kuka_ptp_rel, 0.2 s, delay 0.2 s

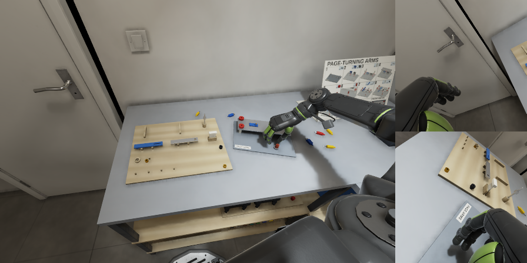R joints 66 84 -84 71 132 -71 -92, 383 -514 57, -2 1 -100, 40 92 0, 27, tips 15 26 125, 24 67 126, 6 68 126, -10 39 65, -22 39 58. L joints -2 120 34 125 105 -70 50, 377 271 376, 0 0 -100, -100 0 0, 96, tips 15 12 123, 21 -106 124, 4 -106 125, -13 -107 122, -28 -104 102. Torso joints 405. Base. Head -23 46. Camera 95 -33 575, 64 -27 -72, -39 -92 0

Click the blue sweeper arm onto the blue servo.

R: PTP_REL {A1 0.96, A2 0.54, A3 0.95, A4 7.82, A5 -6.16, A6 7.15, A7 15.62}
R: GRIP(28.8)
